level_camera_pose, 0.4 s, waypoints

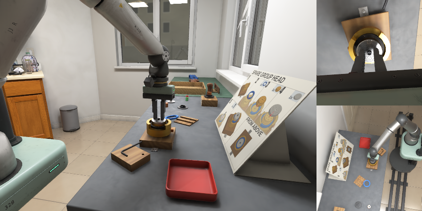R 2 227 630, 0 100 0, -96 0 29, 18. Base. Camera 326, 0 28 96, 100 0 0
R500557408500600500404500529018 B500500500

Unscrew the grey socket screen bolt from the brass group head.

R500557408500600500404500529002
